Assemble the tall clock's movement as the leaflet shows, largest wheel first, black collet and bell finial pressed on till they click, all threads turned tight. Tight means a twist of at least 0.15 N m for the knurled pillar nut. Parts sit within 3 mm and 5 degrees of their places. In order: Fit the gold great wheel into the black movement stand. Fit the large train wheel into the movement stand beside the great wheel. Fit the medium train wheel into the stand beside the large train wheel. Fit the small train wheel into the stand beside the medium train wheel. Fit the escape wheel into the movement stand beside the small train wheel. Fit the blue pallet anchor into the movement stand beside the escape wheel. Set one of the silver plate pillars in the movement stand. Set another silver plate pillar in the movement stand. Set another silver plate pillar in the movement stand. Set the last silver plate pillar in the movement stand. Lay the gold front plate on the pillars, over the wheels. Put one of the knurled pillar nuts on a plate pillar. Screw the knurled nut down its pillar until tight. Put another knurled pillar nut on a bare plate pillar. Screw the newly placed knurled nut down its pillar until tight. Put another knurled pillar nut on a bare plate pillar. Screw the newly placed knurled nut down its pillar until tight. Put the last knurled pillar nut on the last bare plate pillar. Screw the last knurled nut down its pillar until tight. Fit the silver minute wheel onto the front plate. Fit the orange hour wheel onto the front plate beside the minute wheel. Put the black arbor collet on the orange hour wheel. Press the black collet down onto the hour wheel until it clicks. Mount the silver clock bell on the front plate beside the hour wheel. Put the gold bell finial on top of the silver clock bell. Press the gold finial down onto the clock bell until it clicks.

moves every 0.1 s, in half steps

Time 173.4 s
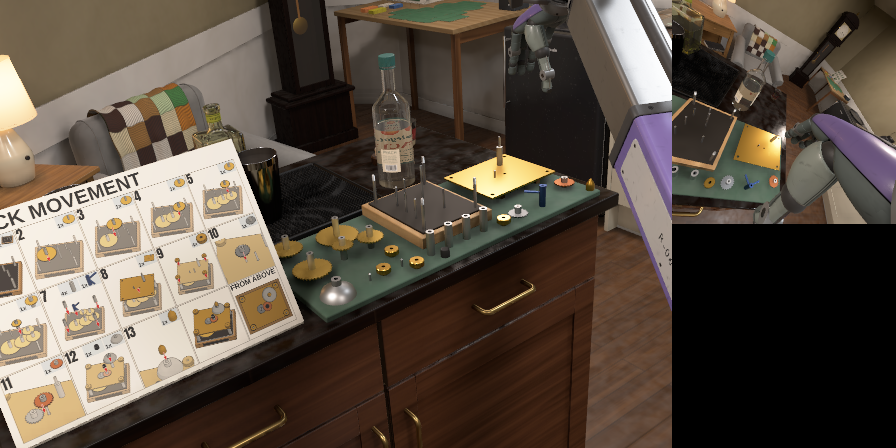C527 R571584530500600500479500598093t515490622i521603619m504605623r487605619l472601598e581547482

R502498498
R502494498
R502484498e500486500
R500470498e500472500
R500456498e500458500
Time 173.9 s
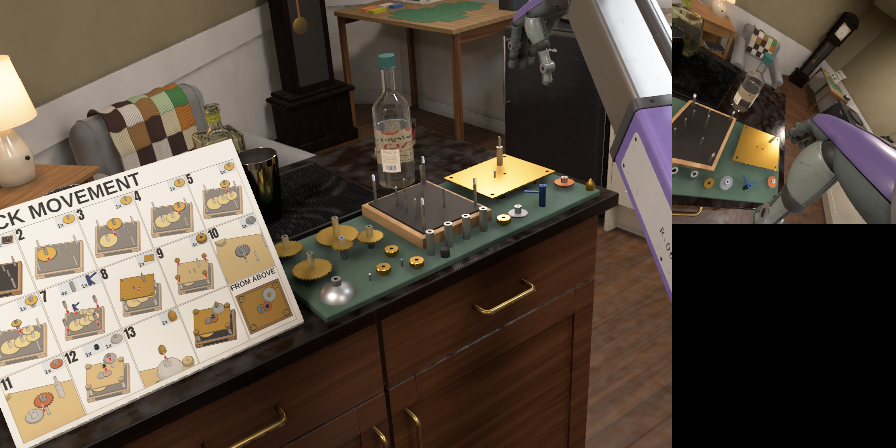C527 R571580530500600500479500598093t515490622i521603619m504605623r487605619l472601598e581544482

R500444498e498446500
R502446498e500448500
R502452498e500454500
R502458498e500460500
R500462498e500464500
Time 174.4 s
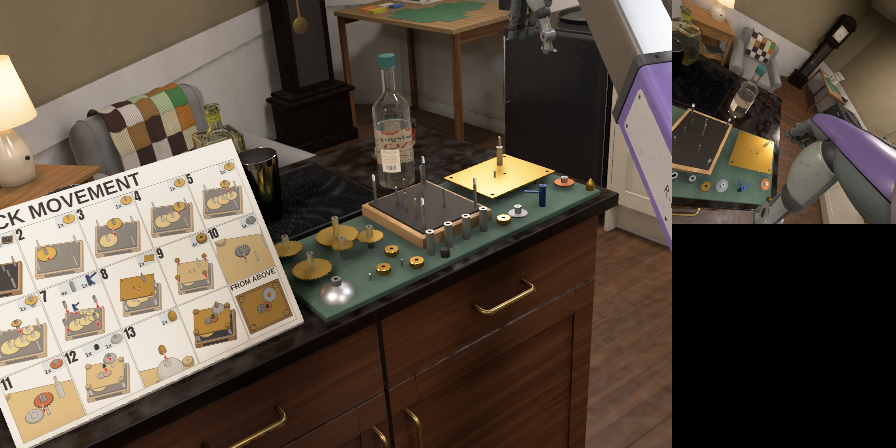C527 R571568530500600500479500598093t515490622i521603619m504605623r487605619l472601598e581532482

R500462498e500464500
R502462498e500462500
R502456498e500458500
R502456498e500458500
R500460498e500462500
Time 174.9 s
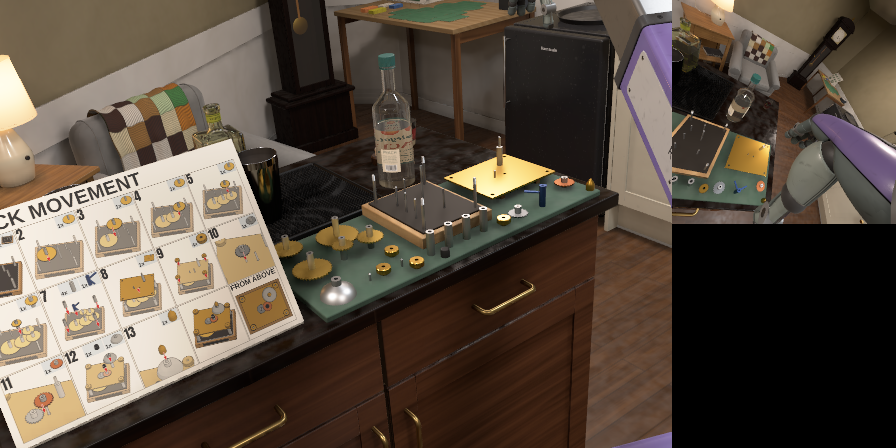C527 R571557530500600500479500598093t515490622i521603619m504605623r487605619l472601598e581520482

R502464498e502466500
R502464498e502466500
R502466498e500466500
R500468498e498468500
R500476498
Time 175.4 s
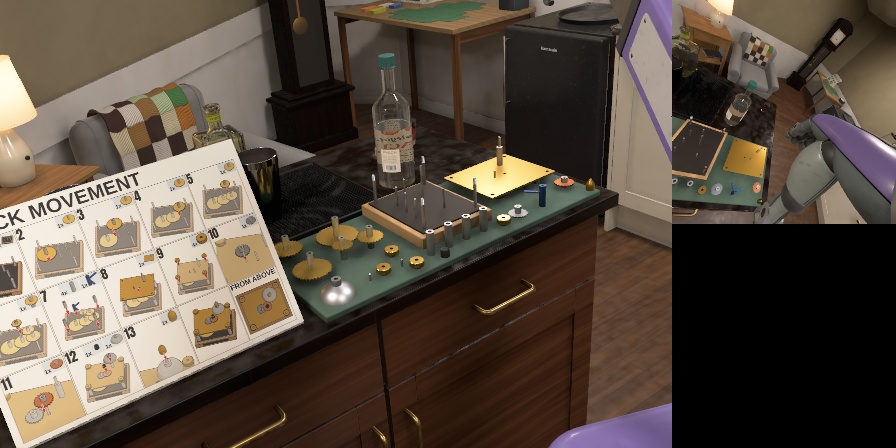C527 R571550530500600500479500598093t515490622i521603619m504605623r487605619l472601598e581513482

Re500490500
hold
hold
hold
hold
hold
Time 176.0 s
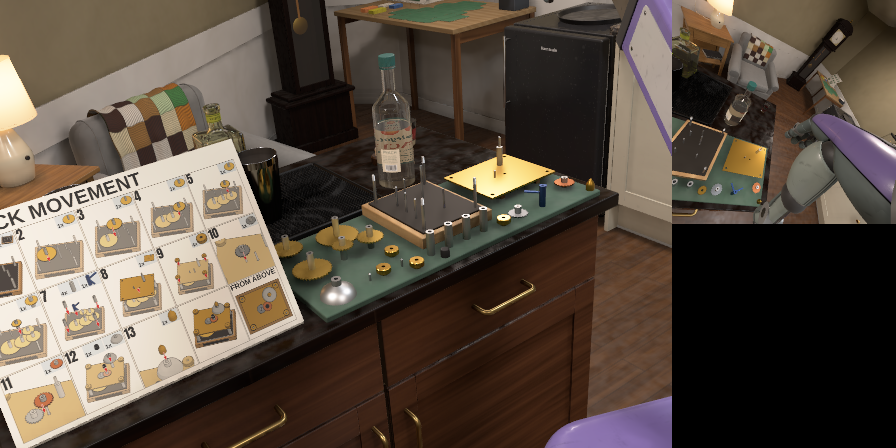C527 R571549530500600500479500598093t515490622i521603619m504605623r487605619l472601598e581512482

B502496500
B508487500
B514475500
B520465500
B526456500
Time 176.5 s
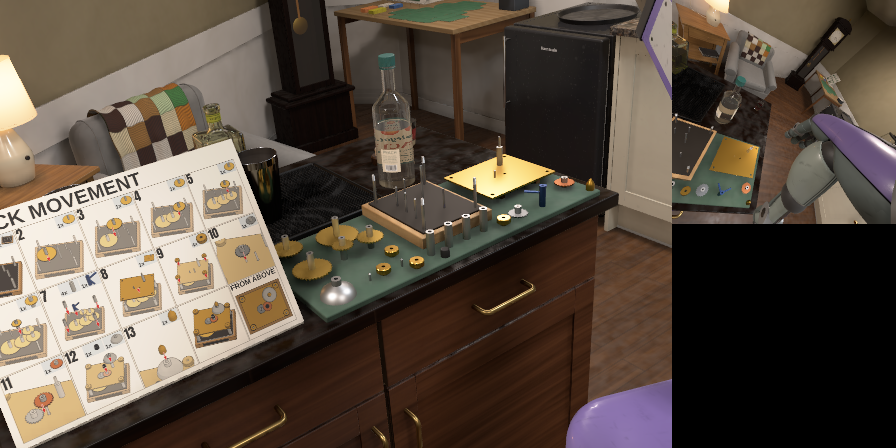C527 R581549539500600500479500598093t515490622i521603619m504605623r487605619l472601598e590512489

B529450500
B531446500
B531446500
B529449500
B526454500
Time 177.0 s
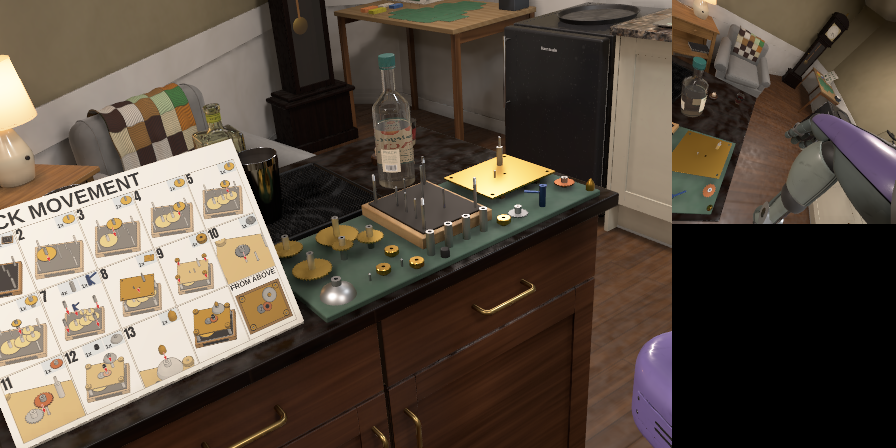C527 R605549561500600500479500598093t515490622i521603619m504605623r487605619l472601598e613512510

B522461500
B517472499
B510483499
hold
R497496493
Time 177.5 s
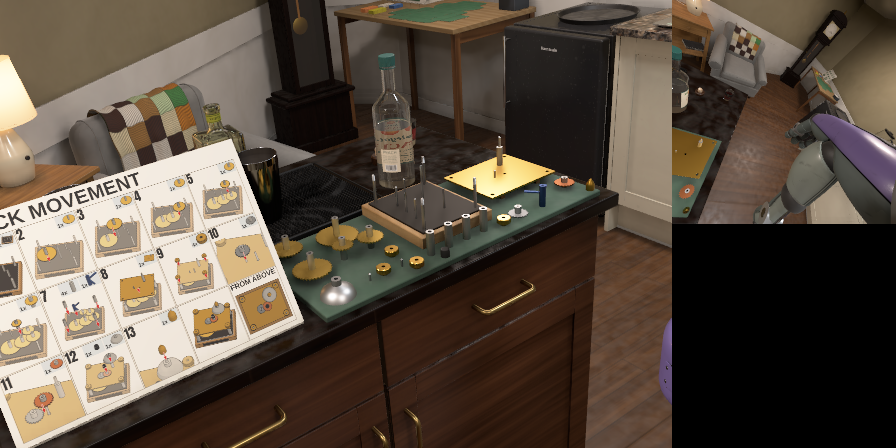C527 R614549568500600500479500598093t515490622i521603619m504605623r487605619l472601598e625512520

hold
hold
hold
hold
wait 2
Ri499500500m500490501r500496501
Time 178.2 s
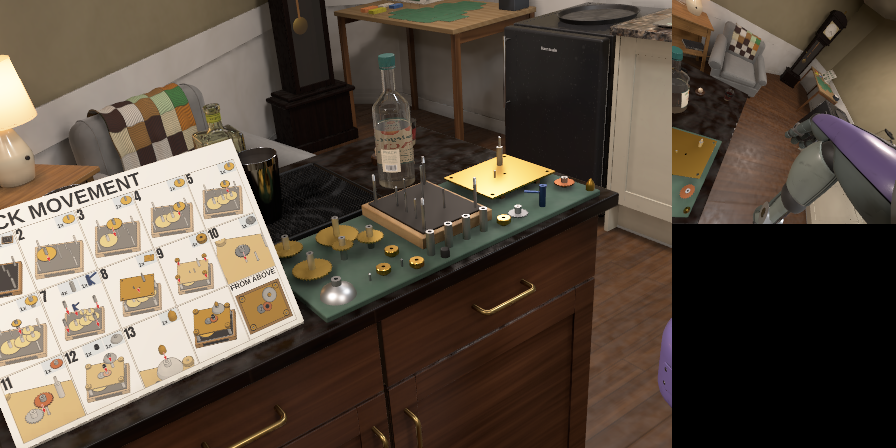C527 R614549568500600500479500598093t515490622i521603619m504605623r487605620l472601598e625512520

Ri497500500m500468497r500473503l501488505
Ri495500500m501444480r501446490l504462505
Rm502449469r503439468l508441489
Rm501469473r504457458l508448470
Ri499500500r502481473
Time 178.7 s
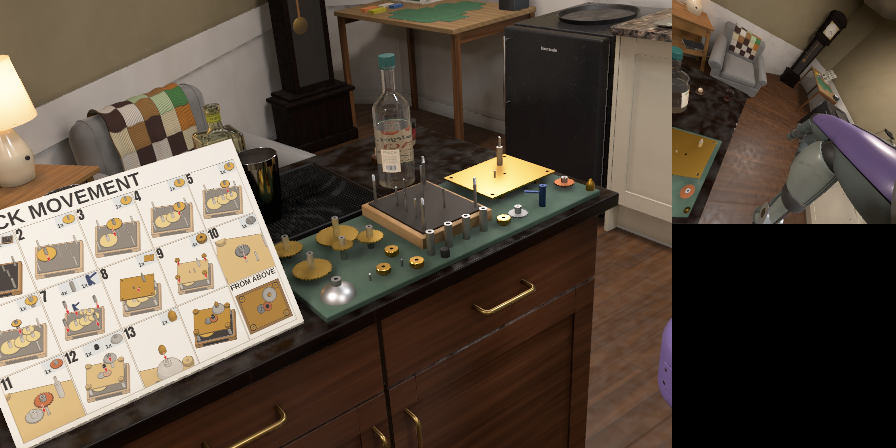C527 R614549568500600500479500598067t515490622i516603619m506541594r491534587l480537584e625512520

Rm501495492r501495490l503491484
Rm501496494r500499497
R495498495t500503500i500498501r500499495l502499495
R477494490500498500500t500506500i499495502m500499498
R450492482500494500500t500509500i499492502
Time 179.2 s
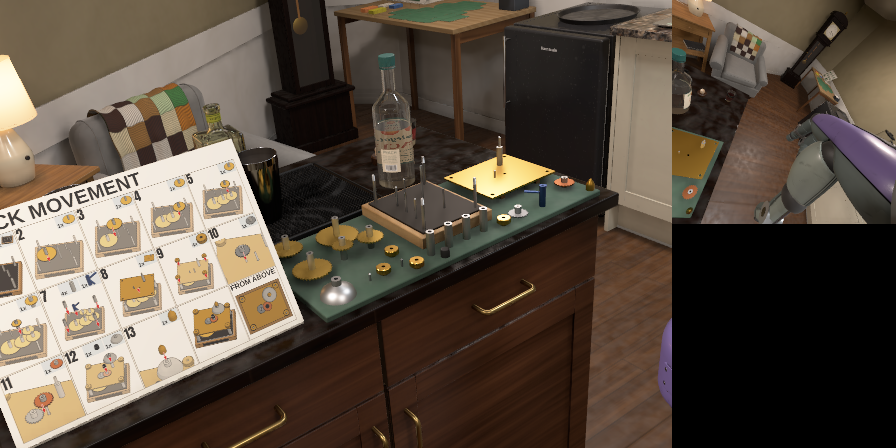C527 R611549567500600500478500598058t515495622i515600620m506536587r491531579l482533571e623512520

R421492473500488500500t500510500i500490502
R402496468500484500500t500511500i500490502
R394498464500484500500t500511500i500494501
R390498464500484502500t500510500i500495501
R389498461500484502500t500508500i500494501
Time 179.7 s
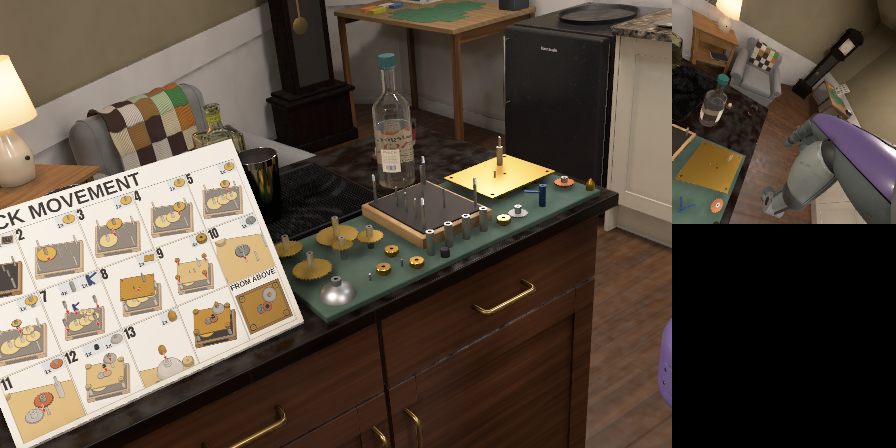C527 R585548559500600500466500594036t515511622i515587622m506536587r491531579l482532571e605511514

R390498464500482502500t500506500i500491501
R390498464500482502500t500505500i500490501
R390498464500484502500t500504500i500489500
R391498462500484500500t500505500i500491500
R389498461500482500500t500506500
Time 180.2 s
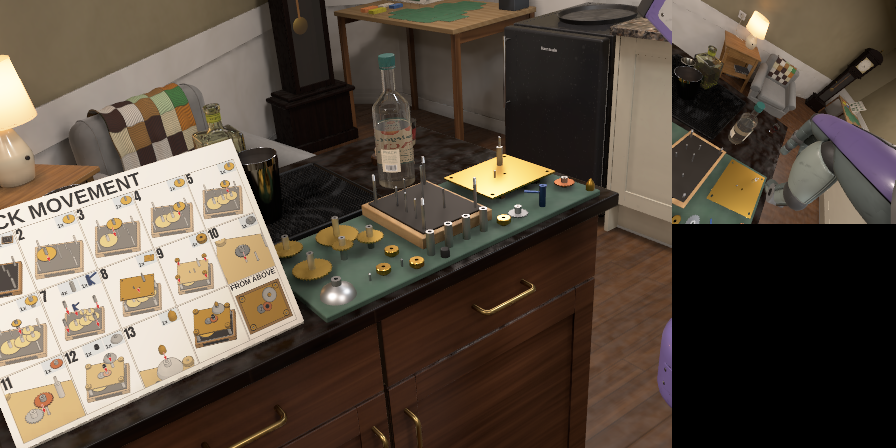C527 R557548550501600500453501588021t515519622i515572623m506536587r491531579l482532571e584511508

R390500464500482502500t500506500i500494500
R398506467500484502500t500506500
R414516470500488502500
R431528474500490502500t500505500
R446540481500492502500t500505498i500494499m500500499r500500498
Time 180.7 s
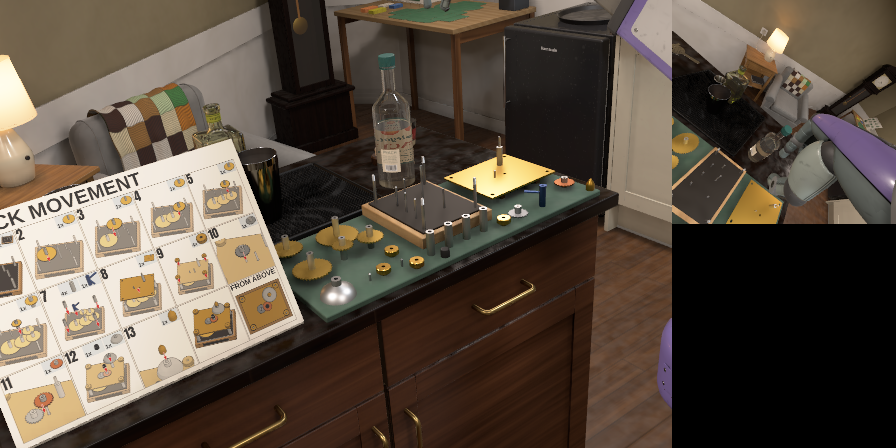C527 R534553543501600500443501582010t515527622i516567623m506536587r491531579l482532571e565514504

R456546485500494502500t500502500i499500500m500500499r500500499
R462550486500494502500m500500501
R466554486m500500501
R468554487500496500500
R468554487500494500500
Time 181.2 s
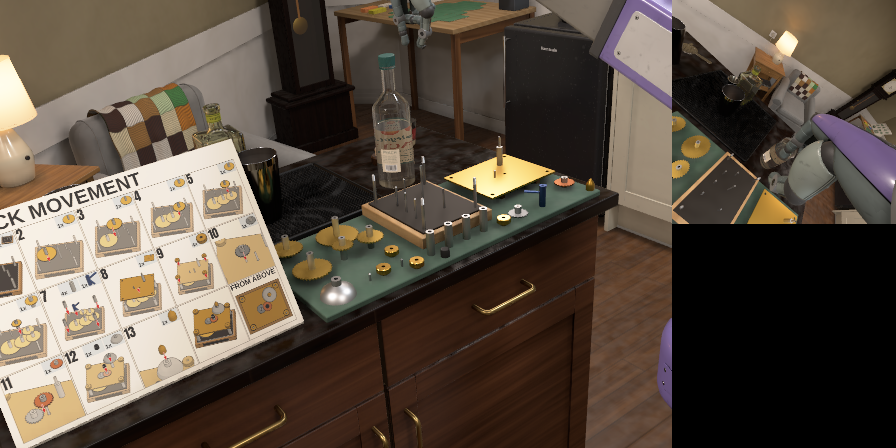C527 R524566540501600500439501579009t515528622i515567623m506536587r491531578l482532570e557525501

R468554487
R466554486502496502500
R466554486502494502500
R467554489
R467554489500496500500
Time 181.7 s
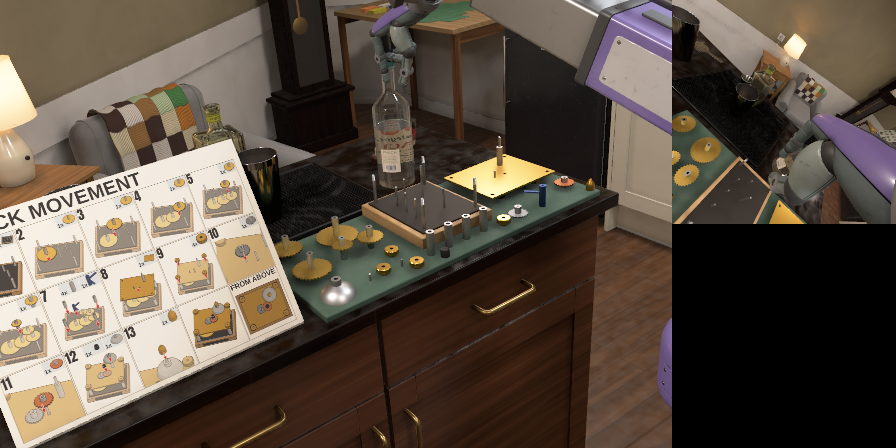C527 R515581537500600500436500577009t515528622i515567623m506536587r491531578l482532570e551538499

R466554486500496500500
R466554486500494500500
R466554486500494500500
R466554486500494502500
R468554487500496502500
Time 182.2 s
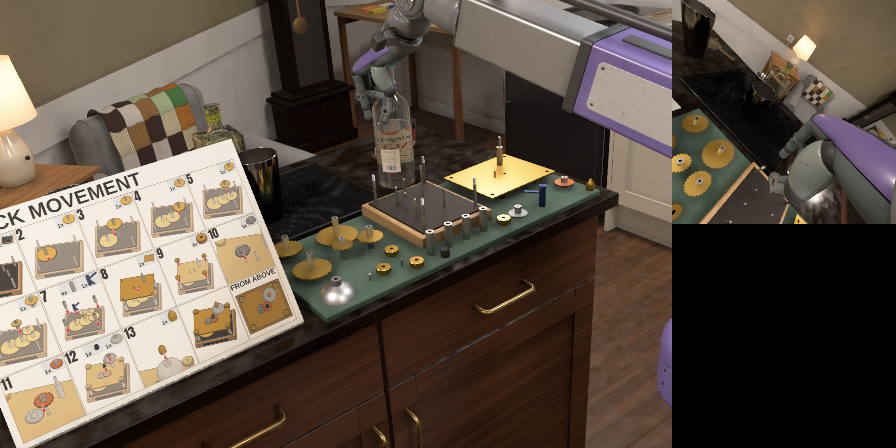C527 R505595534500600500432500574009t515528622i515567623m506536587r491531578l482532570e543550498

R468554487500496502500
R466554486500496500500
R465554488500496500500
R465556488500494500500
R465554488
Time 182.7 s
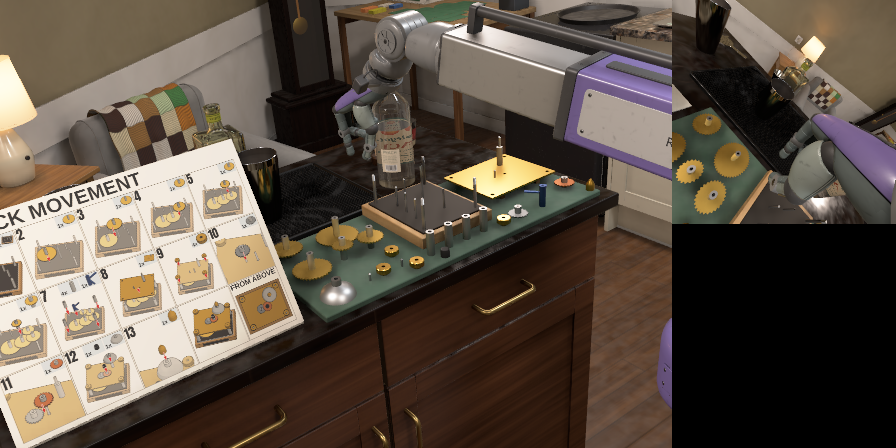C527 R496610531501600500429501571009t515528622i515567623m506536587r491531578l482532570e536562496

R466554486502496502500
R468554487502496502500
R468552487500494500500
R467552489500494500500
R469548489
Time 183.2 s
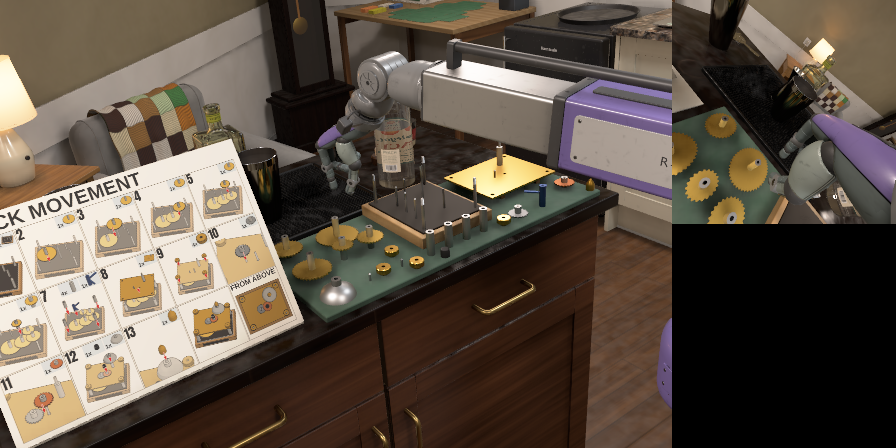C527 R487624528500600500426500568009t515528622i515567623m506536587r491531578l482532570e529574495

R477538490500498500500
R485524491500498500500
R493514495
R496506497
hold
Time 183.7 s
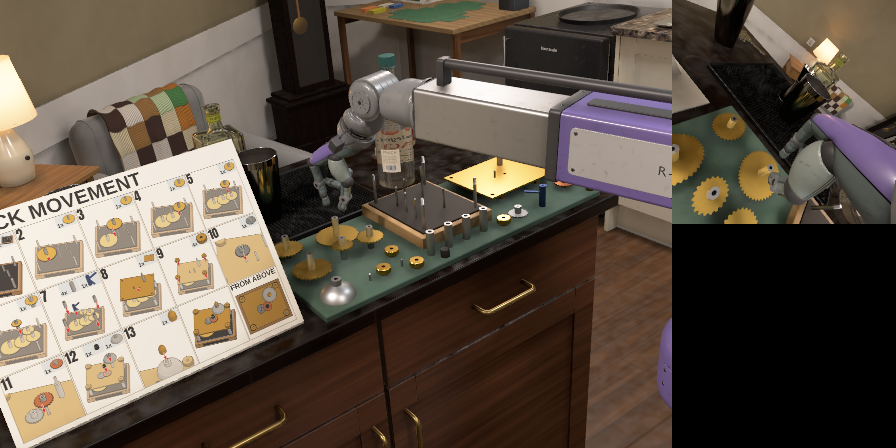C527 R483629527501600500426500567009t515528622i515567623m506536587r491531578l482532570e525580494

R500498500
R502498498
R502498498
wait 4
R504496499
hold
R504496499
hold
hold
R504512501500498502500
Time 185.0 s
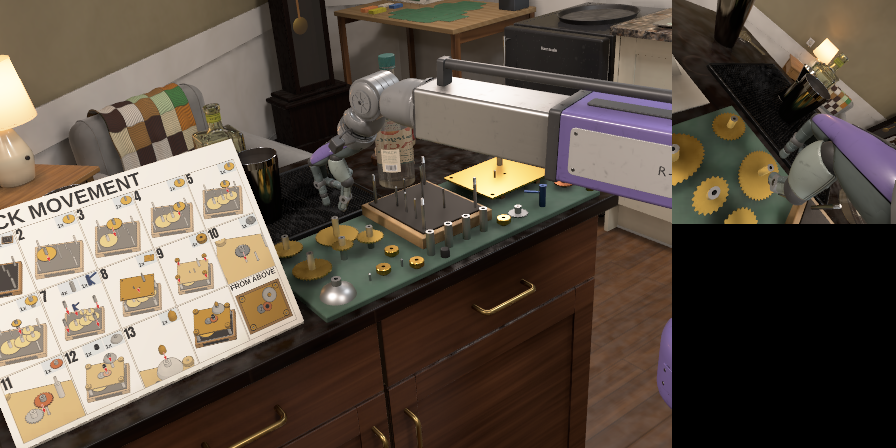C527 R483629527500600500426500567009t515528622i515567623m506536587r491531578l482532570e525580494

R504526503
R504536503
R502534500
R502526498
R502518498
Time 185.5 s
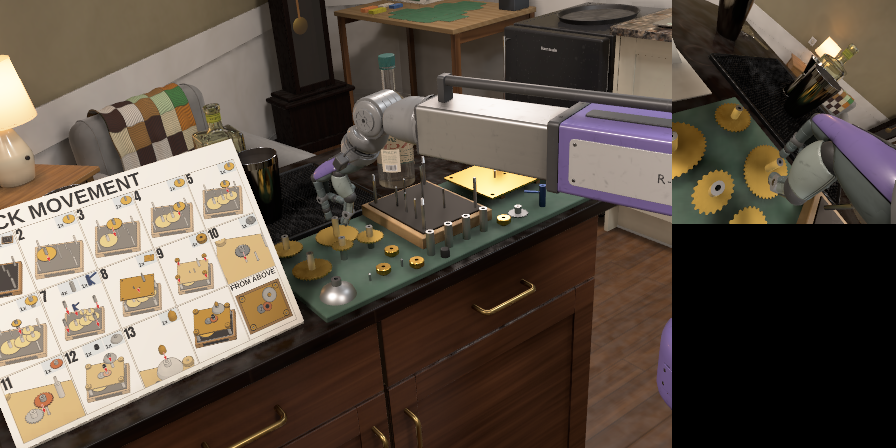C527 R484637527500600500425500566009t515528622i515567623m506536587r491531578l482532570e526587494

R502510498
R502506498
hold
hold
hold
R502498498
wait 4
R500498498
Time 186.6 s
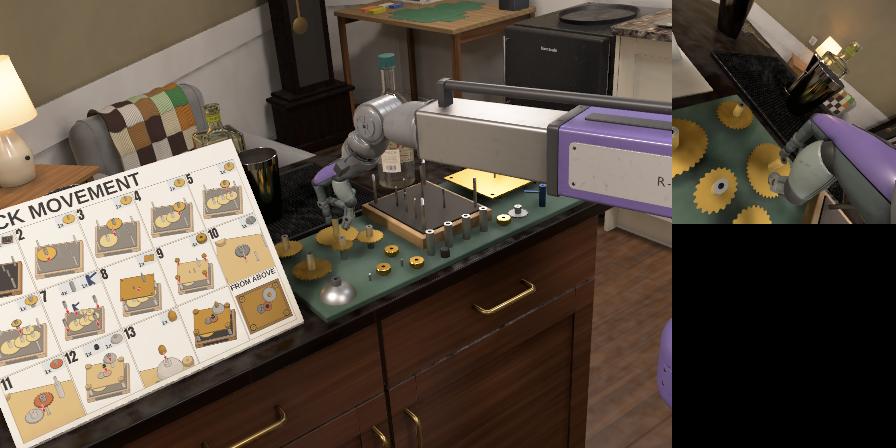C527 R484639527500600500425500566009t515528622i515567623m506536587r491531578l482532570e526588494

hold
hold
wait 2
R500498498
hold
hold
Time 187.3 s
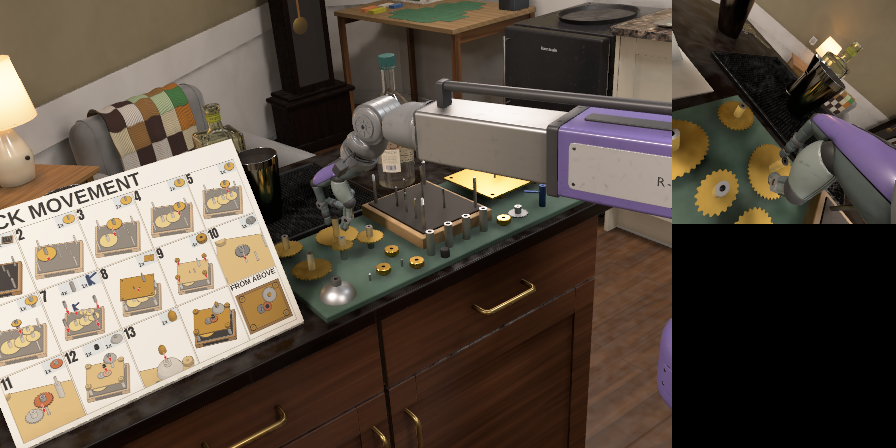C527 R483639527500600500425500566009t515528622i515567623m506536587r491531578l482532570e525589494

hold
Rt500503500i500497500
Rt500506499i501494499
hold
Rt500505500
Ri500502500
Rt500503500
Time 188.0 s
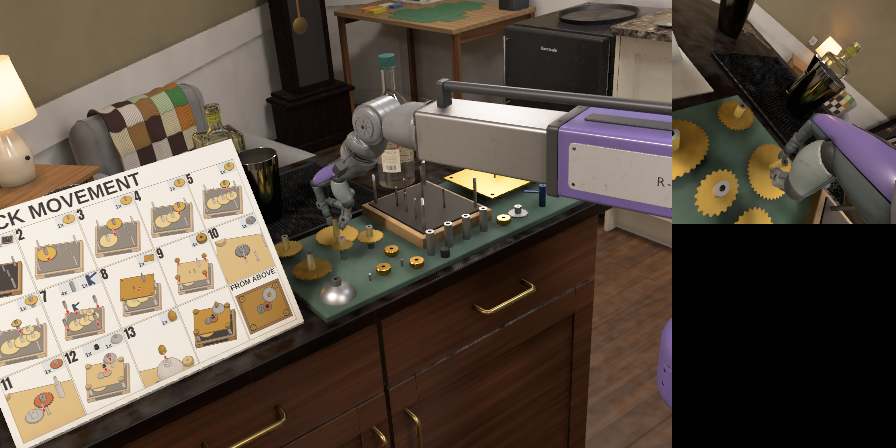C527 R483639527500600500425500566000t515535622i516562622m506536587r491531578l482532570e525589494

Rt500504500
Rt500504500i500503501
Rt499504500i499504501
Rt499504500i499506501
Rt500505500
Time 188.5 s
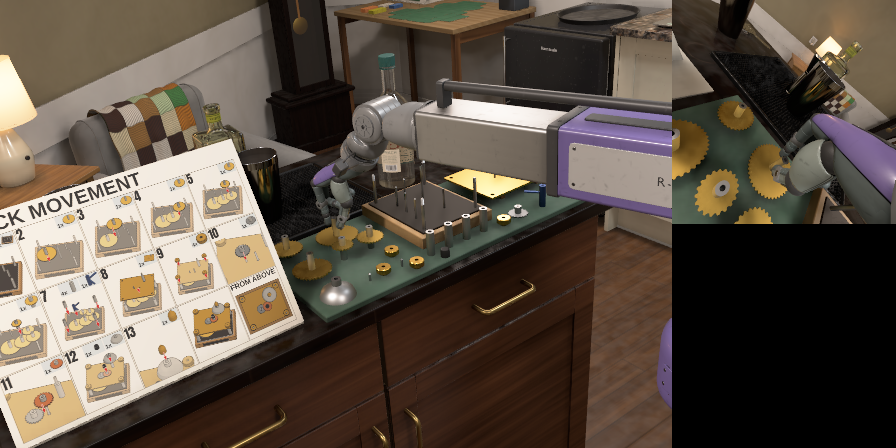C527 R483639527500600500425500566000t515539622i515568623m506537587r491531578l482532570e525589494

hold
Rt501504498i501493499m500499498r500500499l501500500
Rt500505497i501492499m500498496r500499496l501499497
Ri501493499m500498496l501499496
Rt500506497i500495499m500498496r500499496
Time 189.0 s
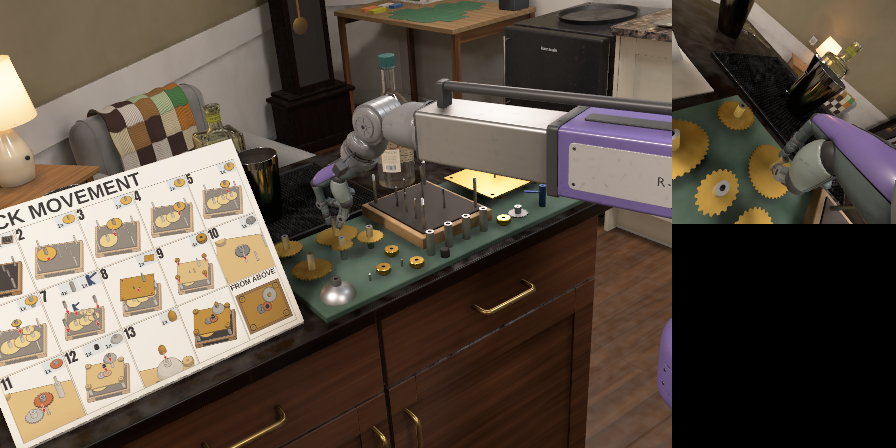C527 R483639527500600500425500566000t515540622i516564622m506536586r491531576l482532568e525589494

Rt501508497i501493499m500498496r500499496l502499496
Rm500498496r500499496l502500496
Rm501498496r500499496l502500496
Rt501509497m501498496r500499496l501500496
Rt500509497m500498496r500499496
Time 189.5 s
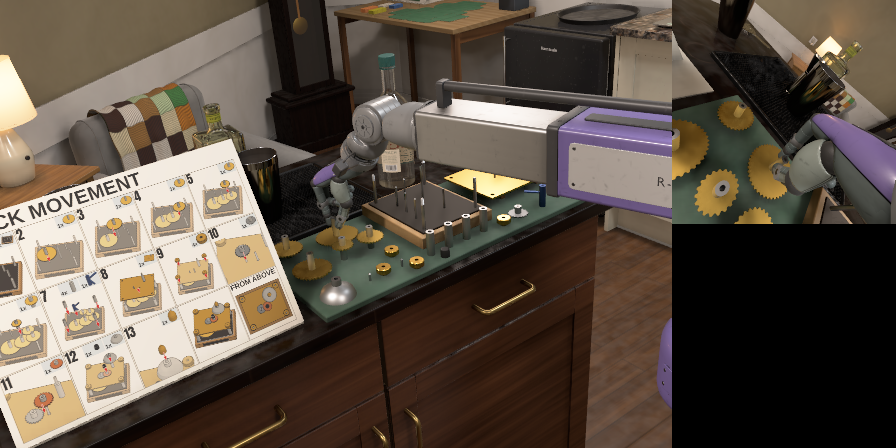C527 R483639527500600500425500566000t516541622i516563622m507535582r491529571l483531561e525589494

Rm500498496r500499496l500500497
R504496499m500499496r500499496
R505492497m500499496r500500496
R505482497
R505464497m501499496
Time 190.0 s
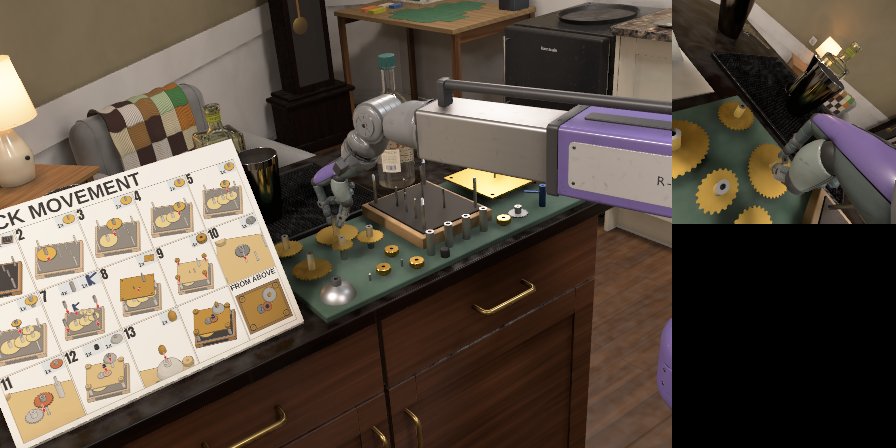C527 R484638527500600500425500566000t516541622i516563622m506534579r492528566l483531558e526588494

R507450497m501499496r500501498
R514440500
R528432503500502500500m500499496r500501497
R550420504500506500500
R566410505500508500500m500499496r500500498
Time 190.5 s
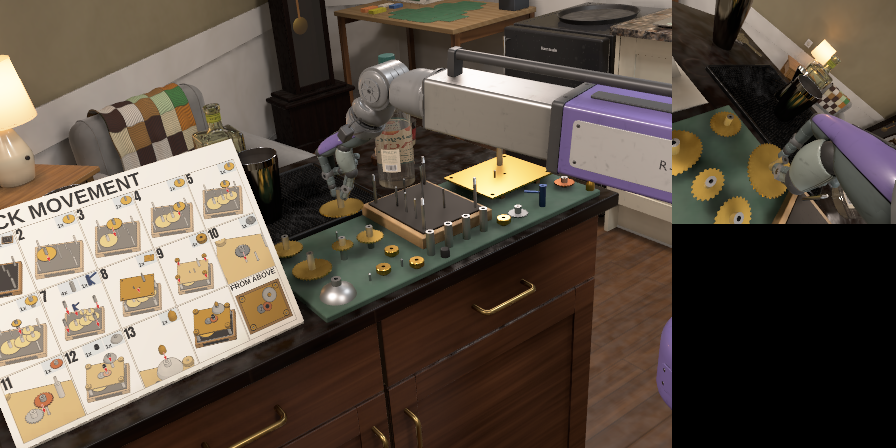C527 R489623527500600500426500568000t515541622i516563622m507533574r492529565l483531557e530575493

R574406508500508500500
R582414509500508500500
R593428511500510498500
R606450511500514498500
R613472513500516500500
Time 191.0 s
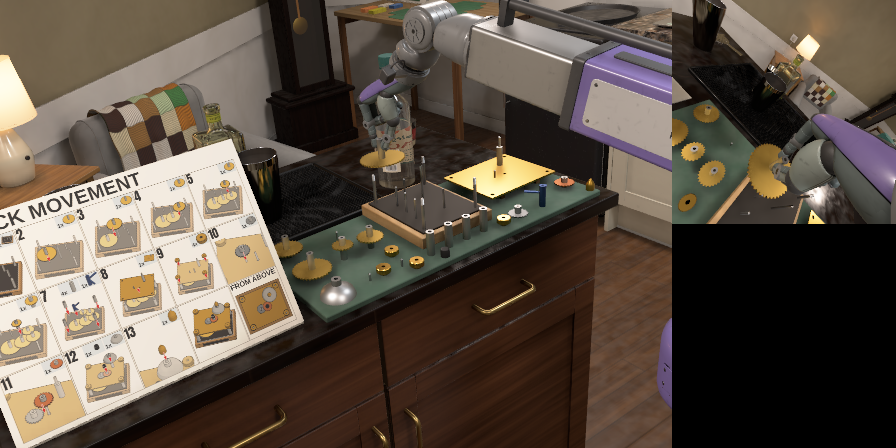C527 R510604530500600500433500574000t515541622i516563622m507533572r492529565l483531557e548559493

R613494513500516500500
R605512513500516498500
R584526510500514498500
R556540505
R530548503
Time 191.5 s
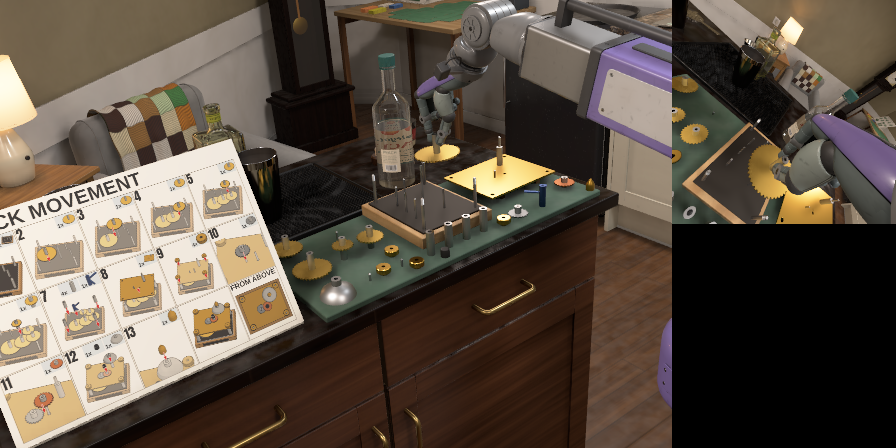C527 R532608533499600500442499581000t515541622i516563622m507533572r492529565l483531557e566563491

R514554500
R508550499
R504540499500502500500
R504526499
R502514498t502509497
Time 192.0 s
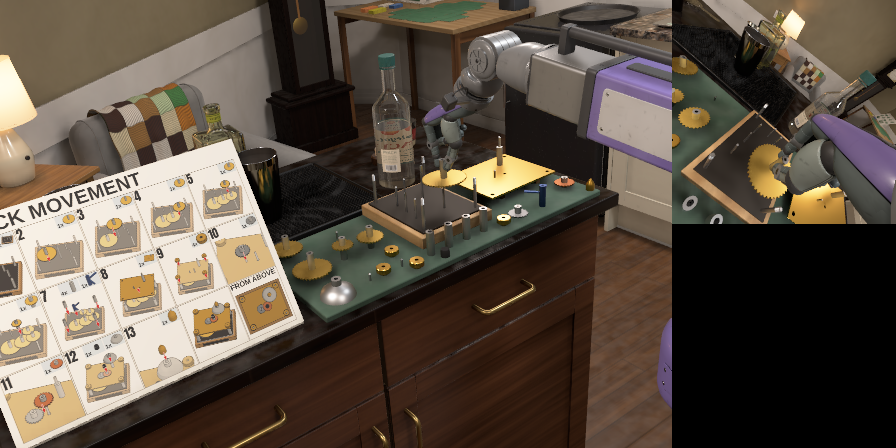C527 R534620533500600500442500582000t515541622i516563622m507533572r492529565l483531557e567573491

R502506498
hold
hold
R502498500
hold
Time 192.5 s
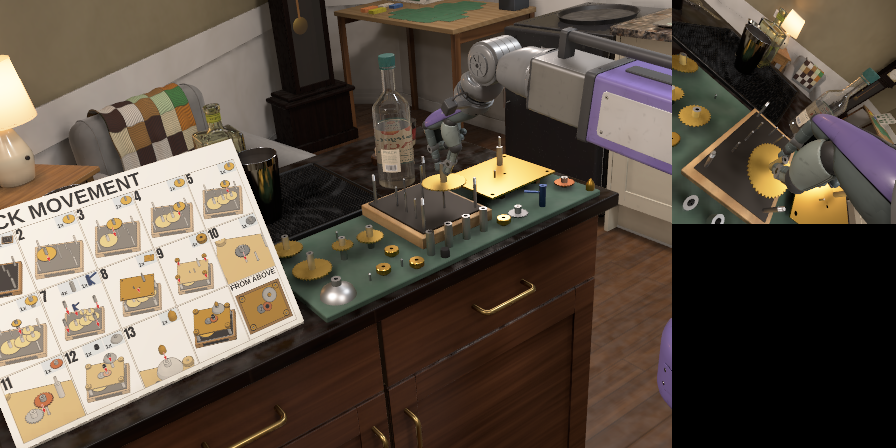C527 R534621533500600500443500582000t516541622i516563622m507533572r492529565l483531557e567574491

hold
hold
R503498496504500503500
R503500494508500503500
R503506494
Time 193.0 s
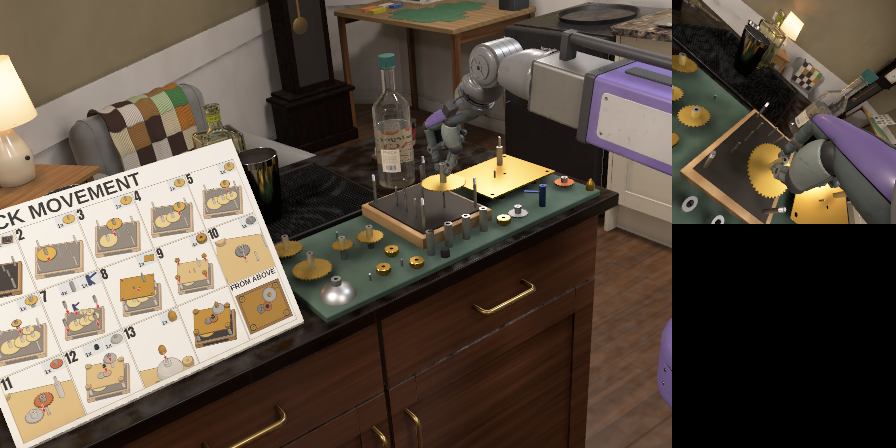C527 R534621533499600502443497582000t516541622i516563622m507533572r492529565l483531557e568575490

R500510498
R502512500
R502508498
hold
R502500498
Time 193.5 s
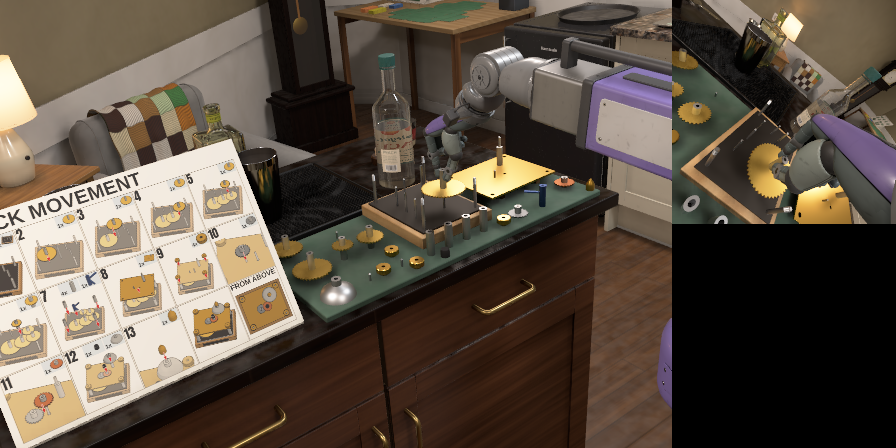C527 R534624532499600503443496582000t516541622i516563622m507533572r492529565l483531557e568577489

hold
hold
hold
R502514498
R502532498
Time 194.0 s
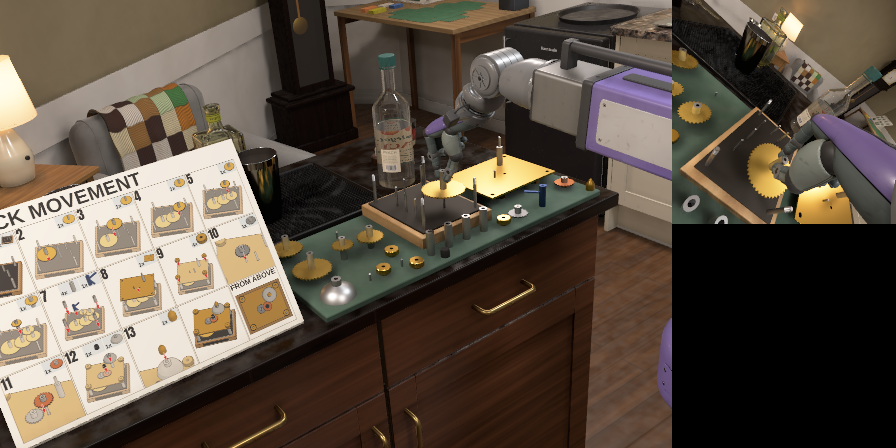C527 R534625532499600503443496582000t516541622i516563622m507533572r492529565l483531557e568578489

R502540498
R502536498
R504522499
hold
hold
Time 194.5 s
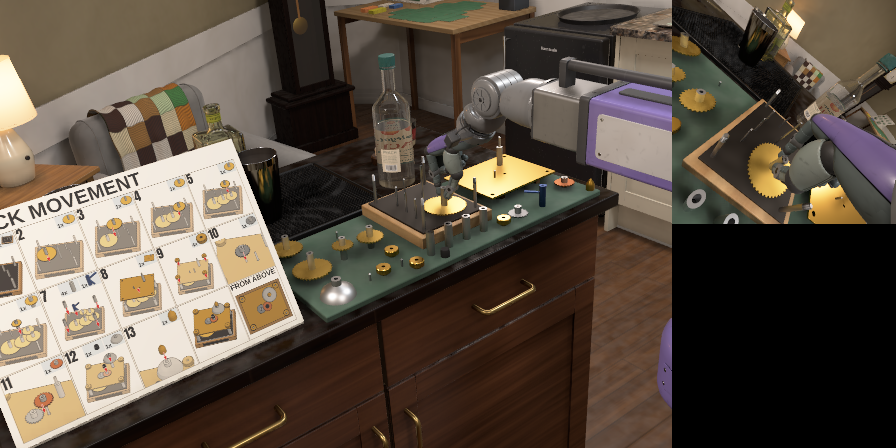C527 R534633532498600503443496582000t516541622i516563622m507533572r492529565l483531557e568584489

hold
Rt500506498i500495499
R502496500t500502499i500498500r500500499
Rt500499500i500501500r500500499l500500499
Rr500500499l500500499
R502498498i500501500r499500500l500500501
Rt500499500i500501500r500500501l500500501
Rt500497500i500503501
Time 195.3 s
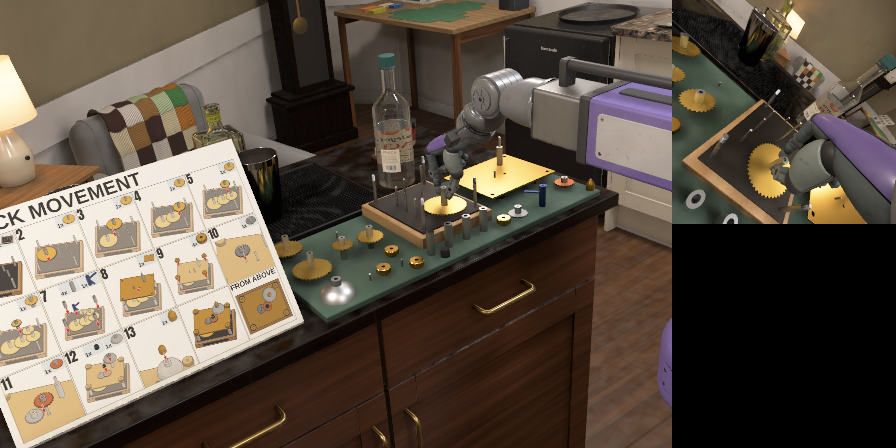C527 R534633533499600503443496582000t516539622i516565623m507532572r492529565l482531557e568584489

Rt500492500i500506501m500501503r500500503l500500502
Rt499491499i499504500r500500505l501499506
Rt499493500m500502510r499501509l500500509
Ri499499500m500502507l500501508
Ri500498500m499503505r499502505
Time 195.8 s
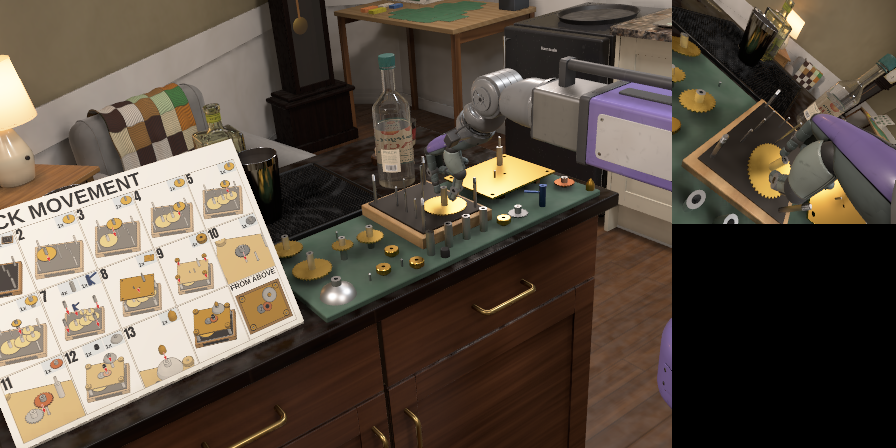C527 R534633532499600503443496582007t515530622i515569623m507534580r492530574l482531566e568584489

Ri500497500m499501503r500501503
Rm500501503r500501502l500501502
Rl500501502
Rm500501504l500501503
hold
R499488496
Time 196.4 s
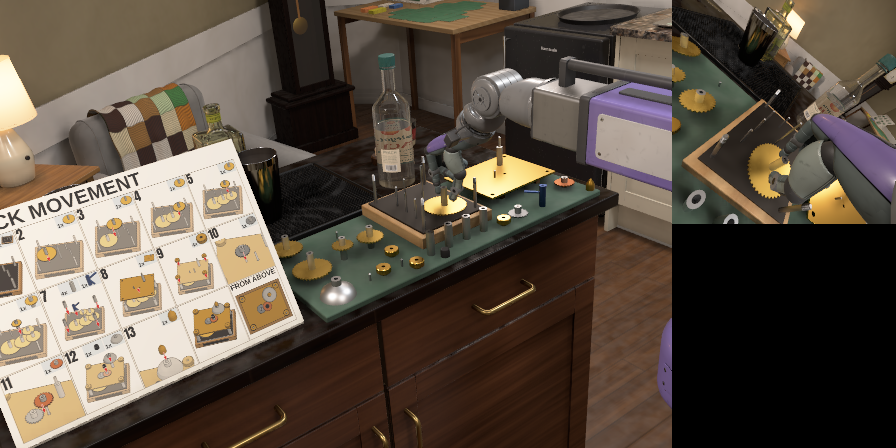C527 R534633532499600503443496582007t515529622i515566623m506537586r491531578l482532570e568584489

R491472492500498502500
R475454482500496500500t500499500i500501500
R454442470500494500500
R432446458500490500500
R415464449498484500500
